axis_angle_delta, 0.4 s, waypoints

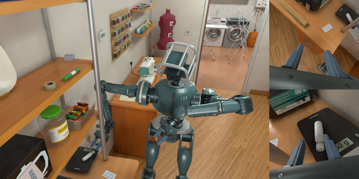R 269 -523 78, 84 -28 -46, -32 -95 -2, 42. L 372 -54 360, 30 -52 -80, -85 -52 2, 50. Camera 1233 44 1151, -85 -23 -48, -26 96 0

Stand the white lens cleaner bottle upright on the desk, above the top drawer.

right position: 0.5 -0.9 -1.4; rotation: 0.14 0.74 -0.66 6.9
left position: 0.0 0.0 0.0
